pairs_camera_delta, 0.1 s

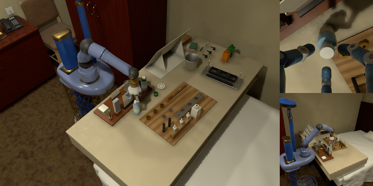R -30 45 1722, 5 67 74, 98 12 -18, 44, tips 0 -30 147, 26 15 147, -26 15 146. Base. Camera 2332, -5 -67 -74

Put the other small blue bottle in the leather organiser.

position x=+1 y=+12 z=+14 rotation rx=+0.2 ry=+0.1 rz=-0.1 grip=+1 index index_x=+0 index_y=+0 index_z=+0 middle middle_x=+0 middle_y=+0 middle_z=+0 | base forward=+0 left=+0 turn_left=+0.0
